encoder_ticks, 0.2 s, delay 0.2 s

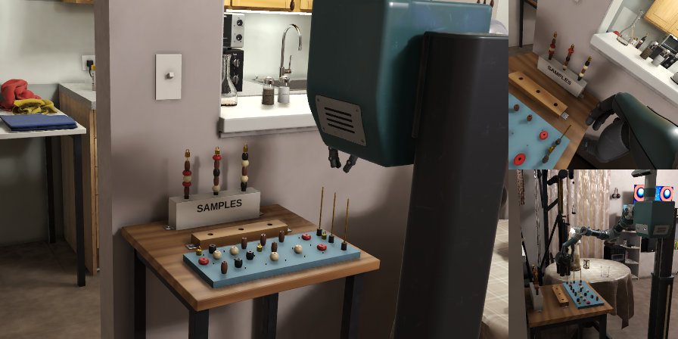R joints 1 54 -2 114 56 -59 14, 498 -283 201, 7 18 -98, 98 16 10, 19, tips 15 30 124, 24 64 126, 6 63 125, -10 40 66, -22 39 60. Torso joints 837. Base. Camera -636 640 574, 83 -49 -26, -50 -86 5
2057,2666,2030,3346,2681,1371,2212,19,15,30,124,24,64,126,6,63,125,-10,40,66,-22,39,60,837,0,0,2048

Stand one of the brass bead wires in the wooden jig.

2090,2653,1989,3230,2841,1428,2003,18,15,30,124,24,64,126,6,64,126,-10,41,66,-21,39,59,837,0,0,2048
